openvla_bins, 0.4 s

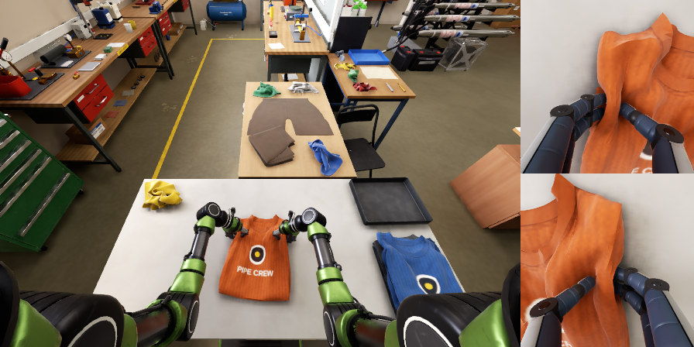R 113 308 946, -11 62 78, 99 13 4, 19, tips 0 -25 145, 12 13 147, -12 10 147. L -110 295 954, 11 61 78, 99 -1 -13, 16, tips 0 24 145, 12 -9 147, -12 -10 148. Base. Head 0 52. Camera 954, 0 -62 -78

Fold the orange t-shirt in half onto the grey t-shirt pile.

128 127 128 128 128 128 25 128 128 128 128 123 128 128 123 128 128 128 128 128 128 128 12 128 123 126 128 134 126 128 133 126 128 128 128 128 128
